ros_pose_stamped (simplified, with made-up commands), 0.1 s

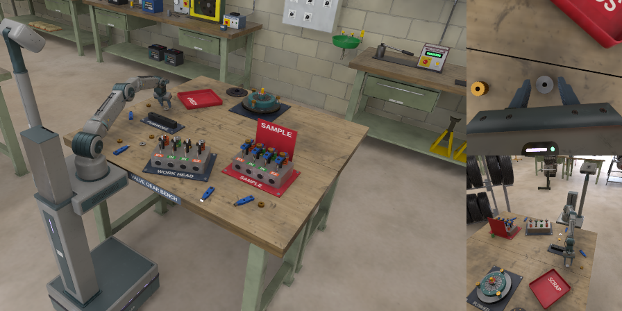R 834 210 1001, 41 11 -90, 26 -96 0, 48. Base. Camera -781 -1297 2050, 72 42 -55, 54 -84 6
pose: {position: {x: 0.8341, y: 0.2101, z: 1.0014}, orientation: {x: -0.967, y: -0.129, z: -0.217, w: 0.029}}
gripper: {position: 0.0483}
base: {forward: 0.0000, left: 0.0000, turn_left: 0.000}

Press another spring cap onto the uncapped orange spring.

pose: {position: {x: 0.8339, y: 0.2101, z: 0.9843}, orientation: {x: -0.967, y: -0.129, z: -0.217, w: 0.029}}
